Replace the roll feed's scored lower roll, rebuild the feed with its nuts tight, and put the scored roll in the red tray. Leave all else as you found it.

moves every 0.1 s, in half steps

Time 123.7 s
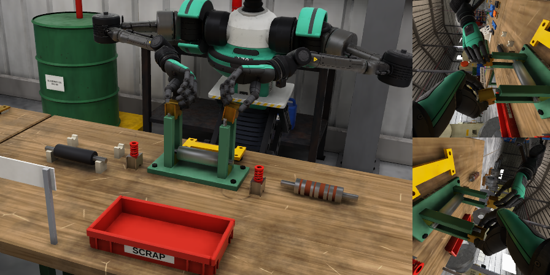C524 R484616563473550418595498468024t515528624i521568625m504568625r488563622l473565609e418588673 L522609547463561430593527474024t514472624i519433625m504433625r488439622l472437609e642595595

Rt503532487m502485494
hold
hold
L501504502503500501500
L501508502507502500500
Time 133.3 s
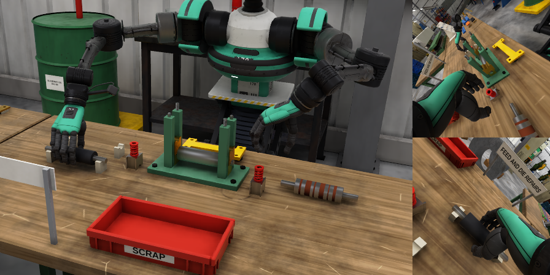C524 R415654558500600500487500401051t515514624i521580625m504580625r488580622l473583610e420592666 L546627525500600500594500466049t515485624i522422626m504421626r488422622l473419609e615590580

Rt500511500i500488500m500488500r500488500l500489500
Rt500509500m500489500r500489500l500489500
Rt500496500i500501500m500498500r500495500l500496500
Rt501512497i500492498m500498498l500497500
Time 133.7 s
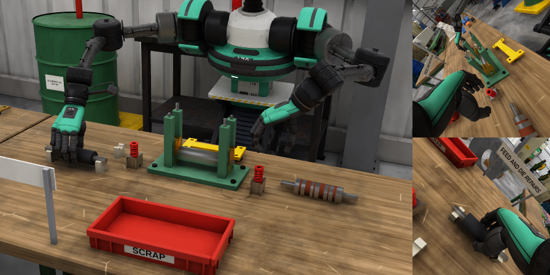C524 R415654558500600500487500401036t515521624i521573626m504570626r487567622l472569610e420592666 L546627525500600500594500466049t515485624i522422626m504421626r488422622l473419609e615590580

Rt503528491i500484496m500494497r500497499
Rt504539485i500478494m500490496r500495498
Rt504536486r501494498
Rt503536486i499476493m500488496l500498500
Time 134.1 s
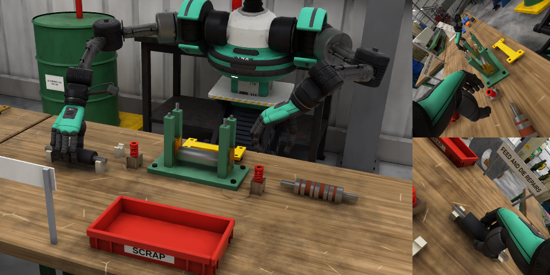C524 R415654558500600500487500401031t516525623i521573625m504570625r487568622l472569610e420592666 L546627525500600500594500466049t515485624i522422626m504421626r488422622l473419609e615590580

Rm500487496
hold
Rm501488496
hold
hold
R503494501
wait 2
